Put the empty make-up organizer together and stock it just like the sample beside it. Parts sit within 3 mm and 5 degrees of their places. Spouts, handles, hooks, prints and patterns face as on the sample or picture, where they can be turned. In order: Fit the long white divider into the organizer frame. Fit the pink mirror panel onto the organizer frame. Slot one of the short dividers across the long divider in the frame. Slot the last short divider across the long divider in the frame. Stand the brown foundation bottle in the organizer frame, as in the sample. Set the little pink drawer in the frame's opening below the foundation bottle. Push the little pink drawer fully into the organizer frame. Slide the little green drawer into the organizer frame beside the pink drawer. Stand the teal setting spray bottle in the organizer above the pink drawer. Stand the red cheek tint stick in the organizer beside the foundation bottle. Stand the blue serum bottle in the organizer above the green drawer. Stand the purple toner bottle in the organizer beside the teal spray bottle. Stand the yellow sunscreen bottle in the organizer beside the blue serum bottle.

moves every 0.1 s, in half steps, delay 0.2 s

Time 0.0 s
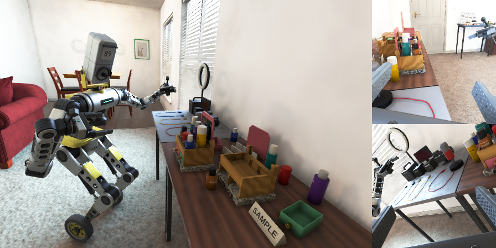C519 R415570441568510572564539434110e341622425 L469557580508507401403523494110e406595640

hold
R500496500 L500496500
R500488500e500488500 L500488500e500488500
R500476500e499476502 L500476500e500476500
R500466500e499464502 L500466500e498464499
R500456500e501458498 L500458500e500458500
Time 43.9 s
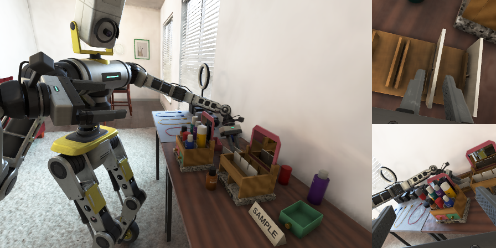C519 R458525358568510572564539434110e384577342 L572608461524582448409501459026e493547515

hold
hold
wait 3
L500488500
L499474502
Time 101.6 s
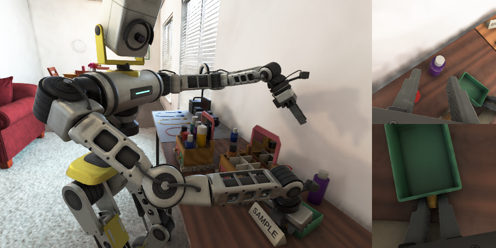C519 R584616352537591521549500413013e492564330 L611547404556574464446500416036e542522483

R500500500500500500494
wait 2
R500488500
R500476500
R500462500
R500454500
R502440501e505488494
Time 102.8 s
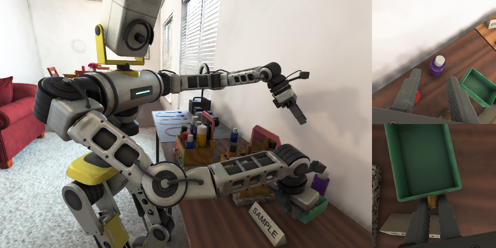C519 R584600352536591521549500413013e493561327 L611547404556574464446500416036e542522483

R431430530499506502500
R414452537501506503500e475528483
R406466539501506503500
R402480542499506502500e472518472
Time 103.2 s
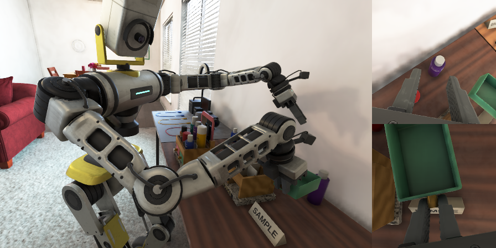C519 R575584355537591519546500411013e492560321 L611547404556574464446500416036e542522483

R399490543498506504500e475498456
R397500544500504504500e477490452
R397506544500504504500e480490460
R397512544501506503500e484484465
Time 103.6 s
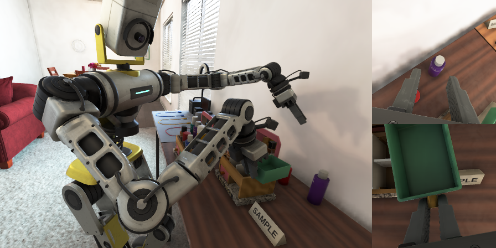C519 R551578365537592516542499409013e486564315 L611547404556574464446500416036e542522483

R399520543501506503500e486490475
R403536540500504504500e487500482
R414550537500504504500e487508491
R445568524e477522493
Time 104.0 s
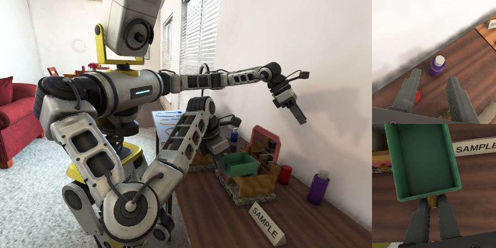C519 R530581374536592515538500408013e482562308 L611547404556574464446500416036e542522483

R477582511
R495588502
R500580500
R500560500
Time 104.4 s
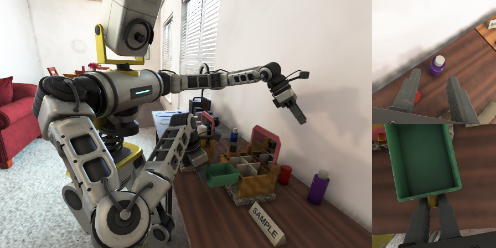C519 R520596378535593514537500407013e477566306 L611547404556574464446500416036e542522483

R500538500
R500518500
hold
hold
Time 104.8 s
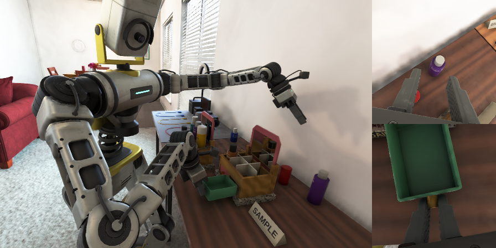C519 R520608378535593514537500407013e472571306 L611547404556574464446500416036e542522483

hold
R500502500501500498500
R502506501
R502508501
R504506502
R505504503
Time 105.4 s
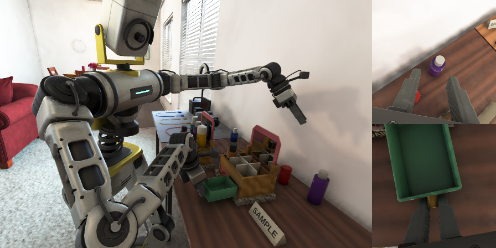C519 R520609378535592514537500407013e471571306 L611547404556574464446500416036e542522483

R508502502
R509500500
R509500500
R505500498
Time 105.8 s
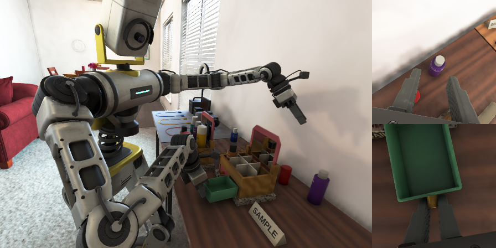C519 R522610378536592514537500407013e472571306 L611547404556574464446500416036e542522483

R505498496
R506498496
R509500500
R510500503499502497500
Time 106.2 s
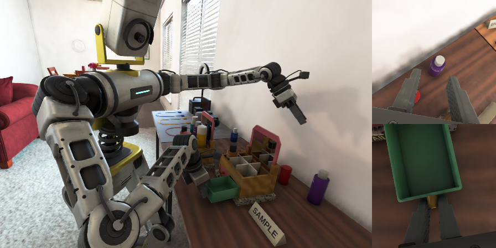C519 R523610378535592514537500407013e472571306 L611547404556574464446500416036e542522483

R511500505499504497500
hold
R504500502
R502500501500502500500
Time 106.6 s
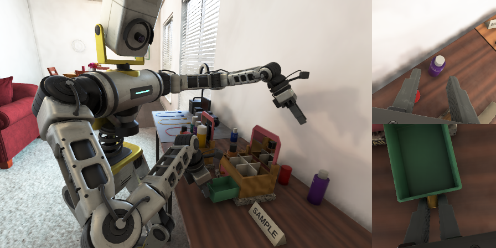C519 R525610379536592514536500407013e473571307 L611547404556574464446500416036e542522483

hold
hold
R501500503500504500500
R503500508501508498500
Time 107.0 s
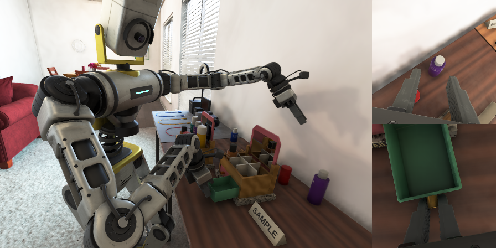C519 R525610379536592514535500406013e474571308 L611547404556574464446500416036e542522483

R505500516501512498500
R511502519501514498500
R521502520501510498500
R534502517501506498500
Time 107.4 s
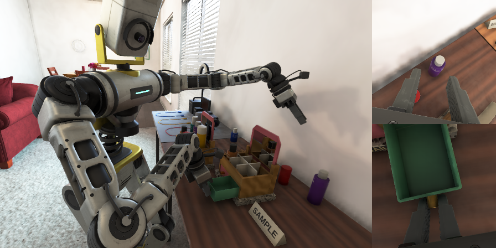C519 R526610381538592512530500405013e475572310 L611547404556574464446500416036e542522483

R545500516
R553500516
R555498515
R555498515
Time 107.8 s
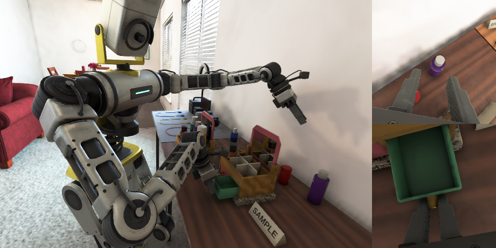C519 R533610384539592510525500403013e479573316 L611547404556574464446500416036e542522483

R550498512
R544498511
R532498507
R520500506
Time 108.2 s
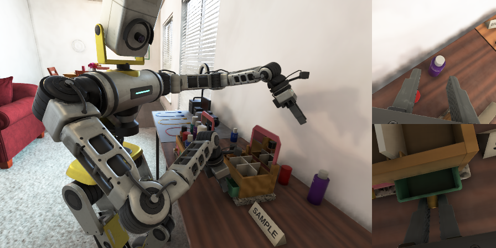C519 R544610387538592510525500403013e484570322 L611547404556574464446500416036e542522483

hold
hold
R500498500
hold
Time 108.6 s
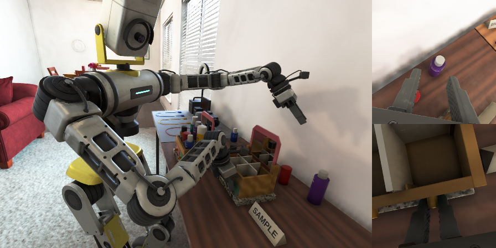C519 R549611389539592510525500403013e487569324 L611547404556574464446500416036e542522483

R500500500500500500510
hold
hold
hold
hold
